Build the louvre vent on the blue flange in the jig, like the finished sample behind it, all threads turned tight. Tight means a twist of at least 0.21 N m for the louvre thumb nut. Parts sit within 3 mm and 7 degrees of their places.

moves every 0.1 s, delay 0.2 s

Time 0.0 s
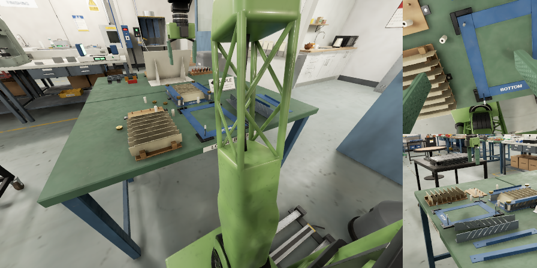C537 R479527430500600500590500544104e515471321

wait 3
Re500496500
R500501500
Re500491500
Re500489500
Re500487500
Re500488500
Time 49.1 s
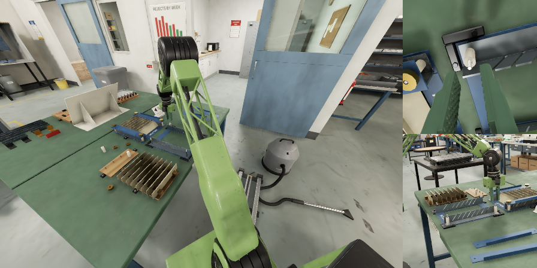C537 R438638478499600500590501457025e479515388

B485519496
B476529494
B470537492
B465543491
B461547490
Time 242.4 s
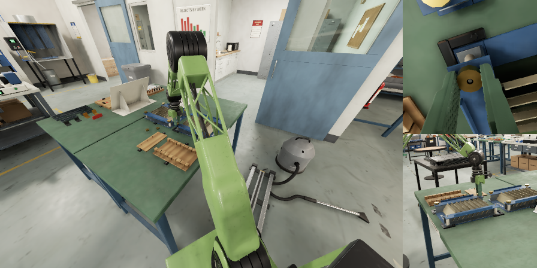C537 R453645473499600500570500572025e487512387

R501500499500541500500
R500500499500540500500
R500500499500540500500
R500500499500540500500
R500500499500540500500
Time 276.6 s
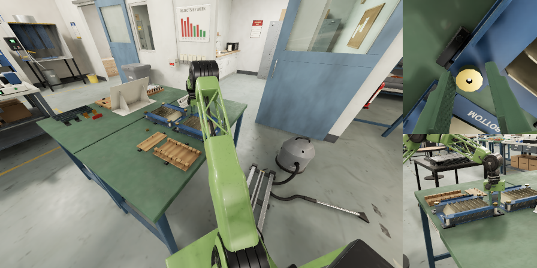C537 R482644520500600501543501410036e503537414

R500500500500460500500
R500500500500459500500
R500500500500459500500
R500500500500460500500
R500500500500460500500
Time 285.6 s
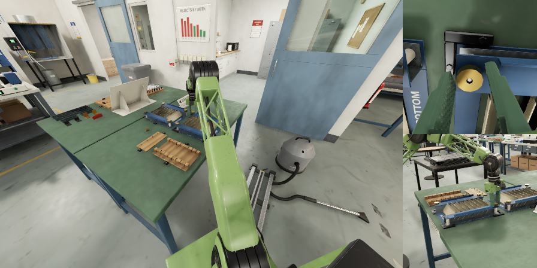C537 R482645520500600500600500493036e503537415

R499501500500460500500
R500500499500460500500
R500500500500460500500
R500500500500460500500
R500500500500460500500
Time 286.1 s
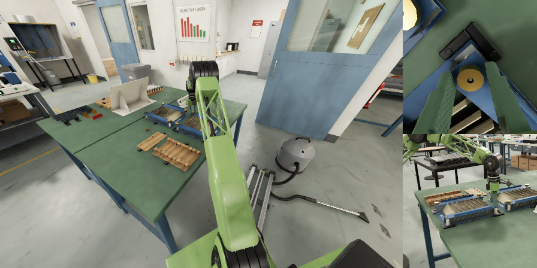C537 R482645519500600500577500563036e503537415

R500500500500459500500
R500500500500459500500
R500500500500460500500
R500500500500460500500
R500500500500460500500
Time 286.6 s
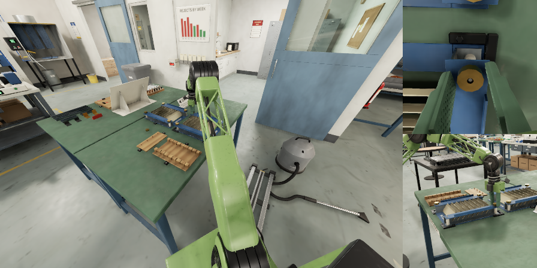C537 R482645520500600500513500599036e503537415

R500500500500460500500
R500500500500460500500
R500500500500460500500
R500500500500460500500
R500500500500459500500
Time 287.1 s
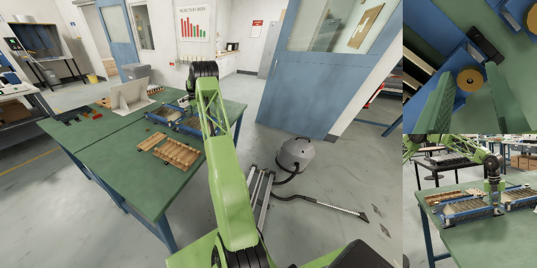C537 R482645520500600500448500585036e503538415

R500500500500459500500
R500500500500465500464
R500500500500480500500
hold
hold
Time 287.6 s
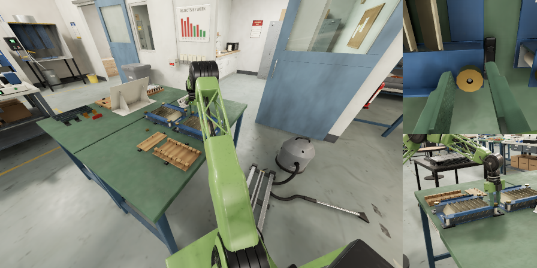C537 R482645520500600500403500525027e503537415

hold
hold
hold
hold
R500500500500517500500
R500500500500534500500
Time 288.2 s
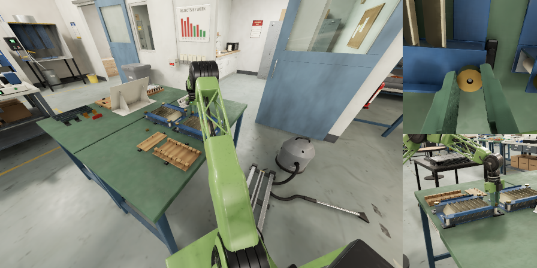C537 R482645520500600500403500523025e503537415

R500500500500540500500
R500500500500540500500
R500500500500540500500
R500500500500540500500
R500500500500540500500
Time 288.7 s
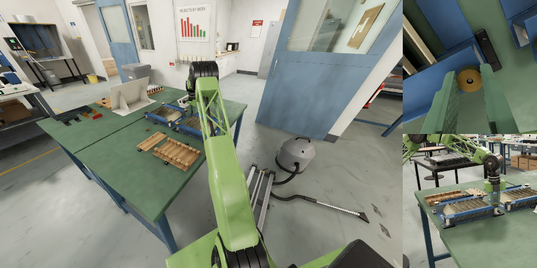C537 R482645520500600500440500580025e503538415

R500500500500540500500
R500500500500541500500
R500500500500541500500
R500500500500540500500
R500500500500540500500
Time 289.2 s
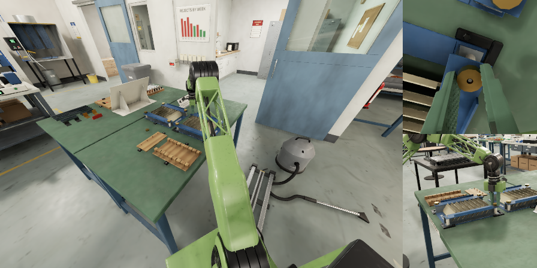C537 R482645520500600500504500600025e503538415

R500500500500540500500
R500500499500540500500
R500500499500541500500
R500500499500541500500
R500500500500540500500
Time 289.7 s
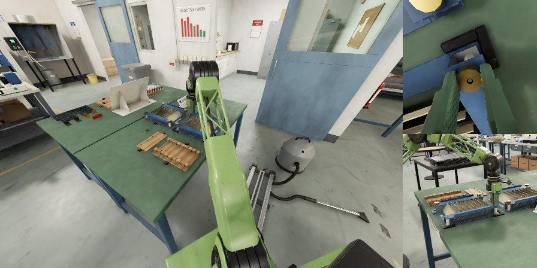C537 R482645520500600500577500564025e503537415

R500500499500540500500
R500500499500540500500
R500500499500540500500
R500500499500540500500
R500500499500541500500
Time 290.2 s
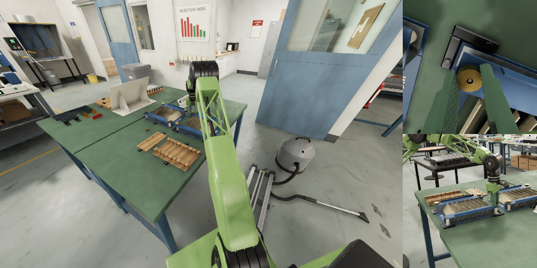C537 R482645520500600500600500502025e503537415

R500500499500541500500
R500500499500540500500
R500500499500540500500
R500500499500540500500
R500500500500540500500
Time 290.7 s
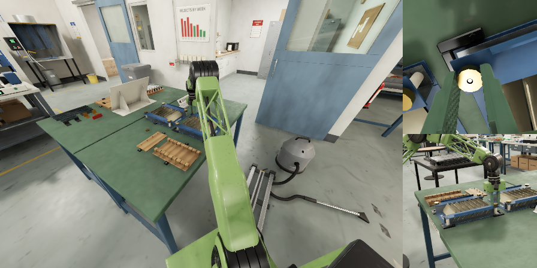C537 R482645520500600501574501433025e503537415

R500500500500541500500
R500500500500541500500
R500500500500540500500
R500500500500540500500
R500500500500540500500
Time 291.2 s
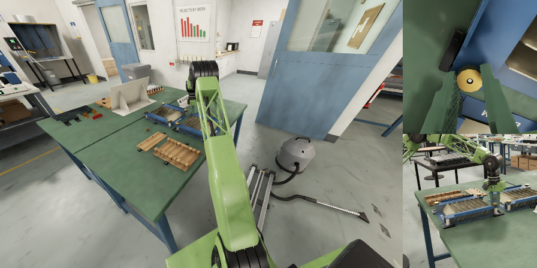C537 R482645520500600501500501400025e503537415

R500500500500540500500
R500500500500541500500
R500500500500541500500
R500500500500540500500
R500500500500540500511
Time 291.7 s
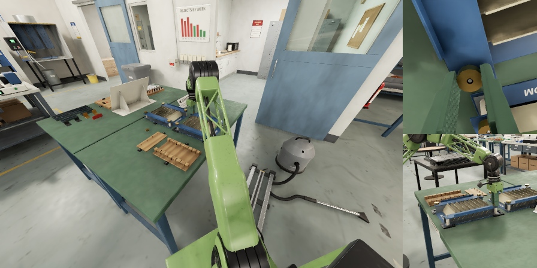C537 R482645520500600500437500422025e503537415

R500500500500530500500
R500500500500514500500
hold
hold
R500500500500489500500
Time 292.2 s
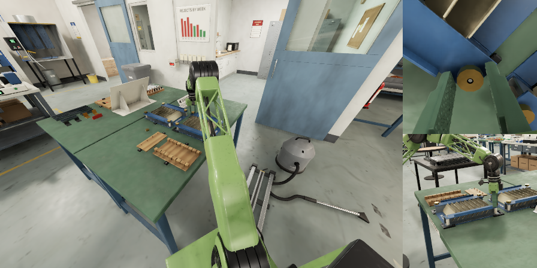C537 R482645520500600500407500462036e503537415

R500500500500473500500
R500500500500463500500
R500500500500460500500
R500500500500459500500
R500500500500459500500
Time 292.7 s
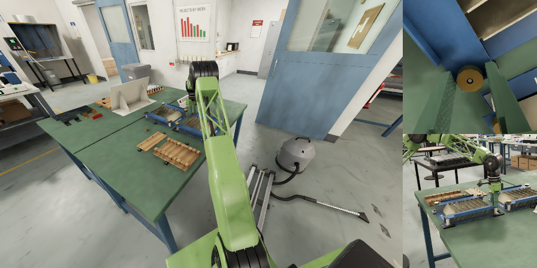C537 R482645520500600500430501428036e503537415

R500500500500460500500
R500500500500460500500
R500500500500460500500
R500500500500460500500
R500499500500460500500
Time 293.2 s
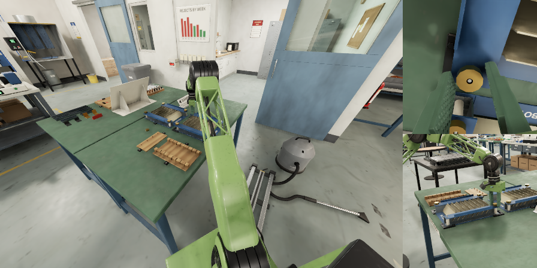C537 R482645520500600501499501400036e503537415

R500499500500459500500
R500500500500459500500
R500501500500460500500
R500500500500460500500
R500500500499460500500
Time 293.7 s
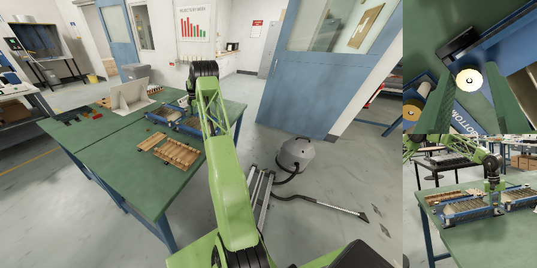C537 R482645520500600501573501432036e503537414

R500500500499460500500
R500500500500460500500
R500500500500460500500
R499500500500460500500
R499501500500459500500
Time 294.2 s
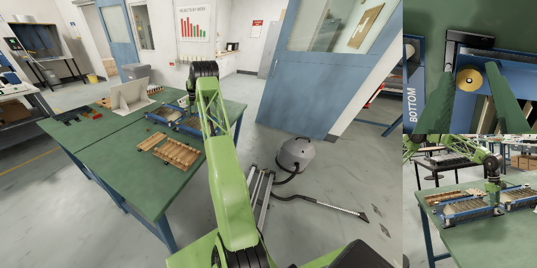C537 R482645520500600500600500493036e503537415

R500499499500459500500
R500500500500460500500
R500501500500460500500
R500500500500460500500
R500500500500460500500
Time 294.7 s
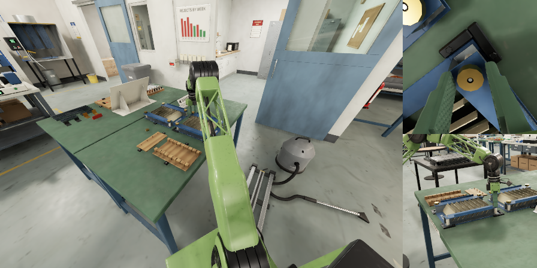C537 R482645520500600500572500569036e503538415

R500500500500460500500
R500500500500460500500
R500500500500460500500
R500500500500459500500
R500500500500459500500
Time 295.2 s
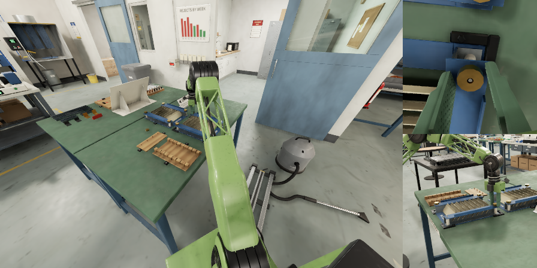C537 R482645520500600500513500599036e503538415

R500500500500460500500
R500500500500460500500
R500500500500460500500
R500500500500460500500
R500500500500460500500
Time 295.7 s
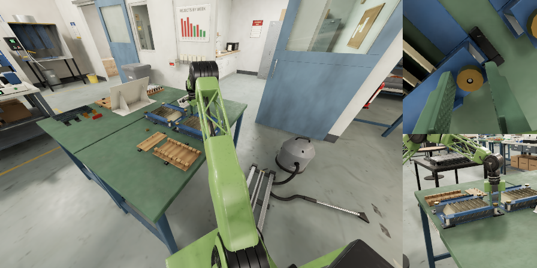C537 R482645520500600500441500581036e503538415

R500500500500460500500
R500500500500464500464
R500500500500479500500
hold
hold
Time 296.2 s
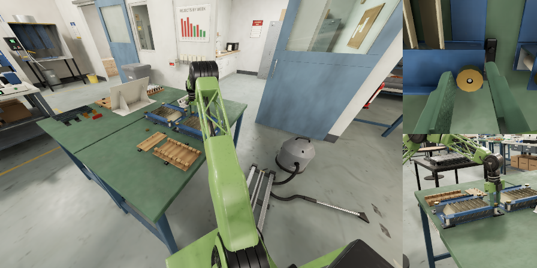C537 R482645520501600500403501523026e503538415

hold
hold
hold
hold
R500500500500517500500
R500500500500534500500
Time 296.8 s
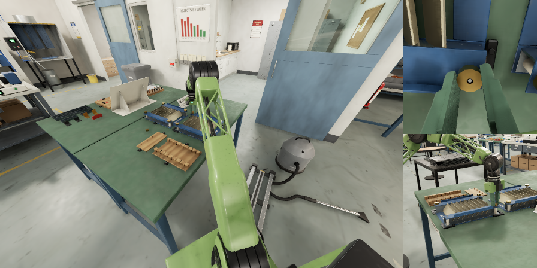C537 R482645520500600500403501523025e503538415

R500500500500540500500
R500500500500540500500
R500500500500540500500
R500500500500540500500
R500500500500541500500
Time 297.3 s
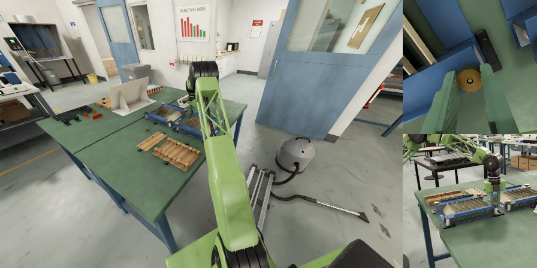C537 R482645520500600500440500580025e503538415

R500500500500541500500
R500500500500540500500
R500500500500540500500
R500500500500540500500
R500500500500540500500
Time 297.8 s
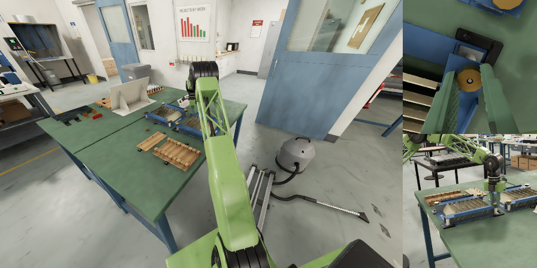C537 R482645520500600499504501600025e503538415

R500500500500540500500
R500500500500541500500
R500500500500541500500
R500500499500540500500
R500500499500540500500
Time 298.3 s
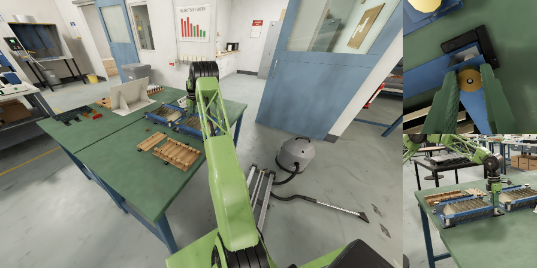C537 R482645520499600500577501564025e503538415

R500500499500540500500
R500500499500540500500
R500500499500541500500
R500500499500541500500
R500500499500540500500
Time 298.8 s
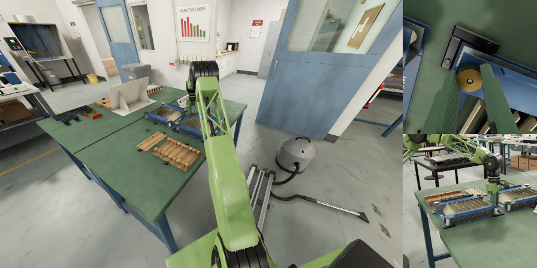C537 R482645520499600500600501502025e503537415

R500500499500540500500
R500500499500540500500
R500500499500540500500
R500500499500541500500
R500500499500541500500
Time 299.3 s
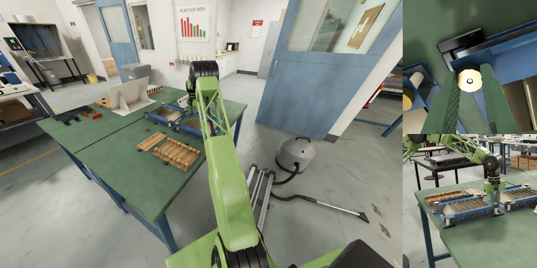C537 R482645520500600501569501428025e503537415

R500500500500540500500
R500500500500540500500
R500500500500540500500
R500500500500540500500
R500500500500540500500
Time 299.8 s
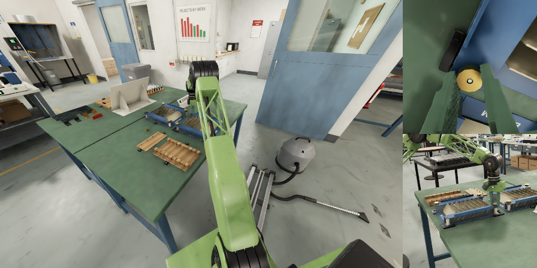C537 R482645520500600501500501400025e503537415

R500500500500541500500
R500500500500541500500
R500500500500540500500
R500500500500540500500
R500500500500540500511
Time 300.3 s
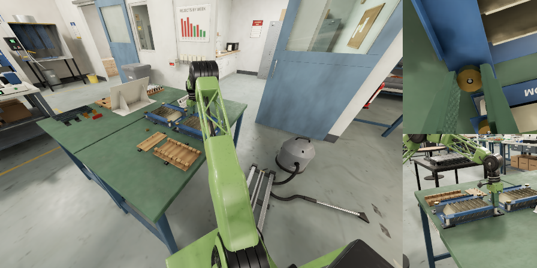C537 R482645520501600500432501427025e503537415

R500500500500530500500
R500500500500514500500
hold
hold
R500500500500489500500
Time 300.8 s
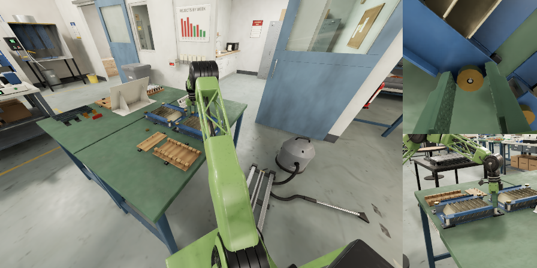C537 R482645520501600500407501462036e503537415

R500500500500473500500
R500500500500463500500
R500500500500460500500
R500500500500459500500
R500500500500459500500
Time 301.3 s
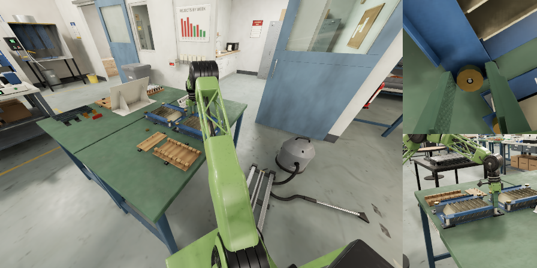C537 R482645520501600501436501423036e503537415

R500500500500460500500
R500500500500460500500
R500500500500460500500
R500500500499460500500
R500500500499460500500
